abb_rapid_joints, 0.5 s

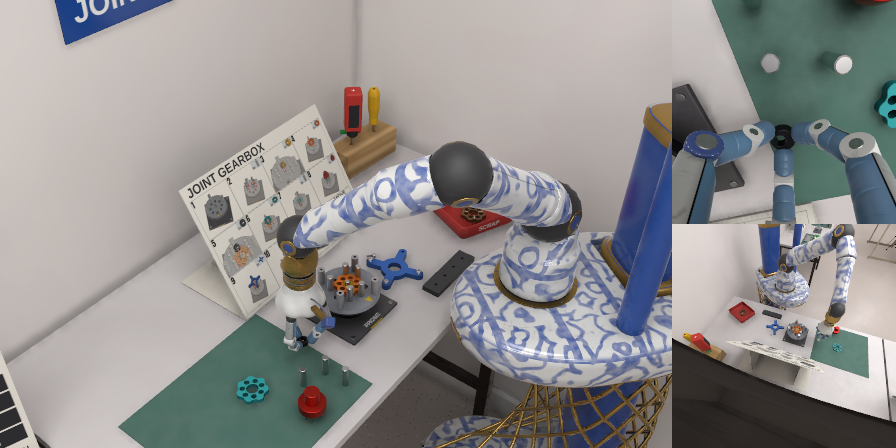R joints -35 49 -49 105 48 49 -32, 520 -8 48, 0 0 -100, 99 -11 0, 17, tips 0 -18 146, 14 8 146, -13 8 147. Torso joints 581. Base. Camera 662 1025 1148, -16 -77 -62, -98 20 0
MoveAbsJ [-35.3,48.9,-49.1,105.2,48.3,49.2,-31.8], vmax, fine, tool0;
g_MoveTo 16.7;
Set_thumb [0.0,-17.6,146.5];
Set_index [13.6,8.1,146.0];
Set_middle [-13.5,7.7,146.8];
Set_torso [580.6];
Set_base [0.0,0.0,0.0];

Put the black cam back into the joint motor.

MoveAbsJ [-38.4,35.3,-60.6,116.1,38.7,51.4,-36.8], vmax, fine, tool0;
g_MoveTo 2.2;
Set_thumb [0.0,-8.3,141.8];
Set_index [4.6,1.1,141.0];
Set_middle [-1.5,0.7,139.8];
Set_base [-0.1,0.0,0.0];
